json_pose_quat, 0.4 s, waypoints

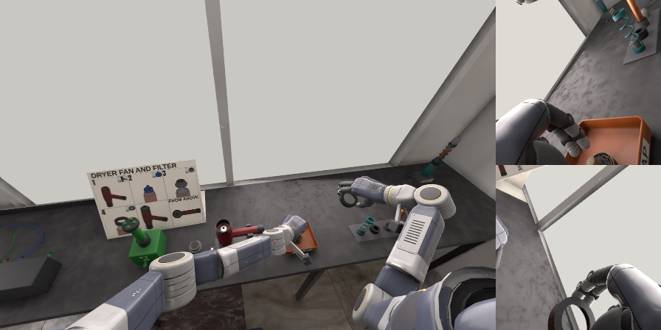R 475 -438 241, 35 -3 -94, 72 65 25, 52, tips 15 15 124, 24 82 126, 6 82 125, -10 43 56, -22 42 51. L 458 -271 59, 17 -21 -96, -60 75 -27, 16, tips 15 -31 125, 24 -62 125, 6 -62 125, -10 -40 65, -21 -39 59. Base. Camera 115 -15 811, 71 -10 -69, -14 -99 0
{"right": {"position": [0.475, -0.438, 0.241], "rotation": [0.168, 0.415, 0.892, 0.063], "gripper": 0.052, "thumb": [0.015, 0.015, 0.124], "index": [0.024, 0.082, 0.126], "middle": [0.006, 0.082, 0.125], "ring": [-0.010, 0.043, 0.056], "little": [-0.022, 0.042, 0.051]}, "left": {"position": [0.458, -0.271, 0.059], "rotation": [0.046, -0.327, 0.935, -0.131], "gripper": 0.016, "thumb": [0.015, -0.031, 0.125], "index": [0.024, -0.062, 0.125], "middle": [0.006, -0.062, 0.125], "ring": [-0.010, -0.040, 0.065], "little": [-0.021, -0.039, 0.059]}, "base": [0.000, 0.000, 0.000]}

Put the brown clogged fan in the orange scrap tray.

{"right": {"gripper": 0.037, "thumb": [0.018, 0.040, 0.119], "index": [0.022, 0.069, 0.124], "middle": [0.007, 0.069, 0.123]}, "left": {"position": [0.457, -0.270, 0.149], "index": [0.023, -0.062, 0.125], "middle": [0.007, -0.062, 0.125], "ring": [-0.010, -0.040, 0.066], "little": [-0.022, -0.039, 0.060]}}
